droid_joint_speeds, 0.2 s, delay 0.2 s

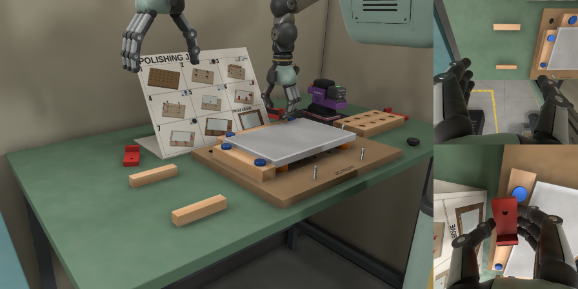R joints 90 32 -114 111 -68 -9 -22, 452 -145 90, 1 -1 -100, -99 -16 -1, 34, tips 0 -26 144, 23 26 146, 0 26 146, -23 26 147. L joints 141 68 -130 134 -84 18 -130, 381 338 302, -1 0 -100, -18 -98 0, 119, tips 0 69 145, 23 -68 147, 0 -68 147, -23 -68 147. Torso joints 869. Base. Camera -228 770 405, 68 -64 -36, -69 -73 0

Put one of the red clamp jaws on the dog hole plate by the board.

[-0.01, -0.02, 0.00, -0.09, 0.02, 0.04, -0.06, 0.84, 0.000, 0.000, 0.000, 0.000, 0.000, 0.000, 0.000, 0.000, 0.000, 0.000, 0.000, 0.000, -0.05, -0.06, -0.01, -0.09, 0.04, -0.01, -0.04, 0.05, 0.000, 0.000, 0.000, 0.000, 0.000, 0.000, 0.000, 0.000, 0.000, 0.000, 0.000, 0.000, 0.000, -0.165, 0.068, -0.49]
